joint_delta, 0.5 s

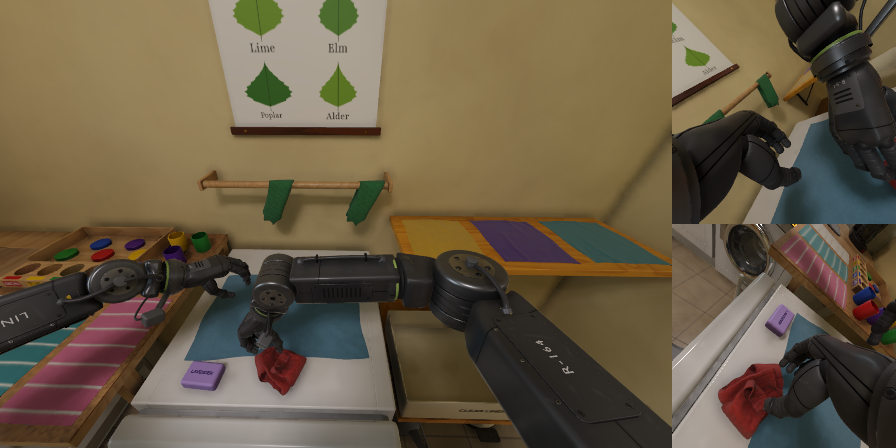R joints 85 2 -92 92 81 -66 11, 408 148 196, -5 -26 -96, 18 95 -26, 45, tips 12 11 105, 18 68 105, 4 68 105, -11 68 102, -23 70 92. L joints 99 79 -107 117 -65 24 150, 498 222 281, 27 -32 -91, -59 69 -42, 29, tips 12 -19 105, 18 -60 106, 3 -60 105, -10 -61 102, -24 -62 92. Torso joints 715. Base. Head 0 32. Camera 144 2 668, 85 0 -53, 0 -100 0

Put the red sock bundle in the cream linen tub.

R484483504475526504394515t501494500i500506500m500506500r500506500l500506500 L500500500500500500500501t500500500i500500500m500500500r500500500l500500500 B500500500
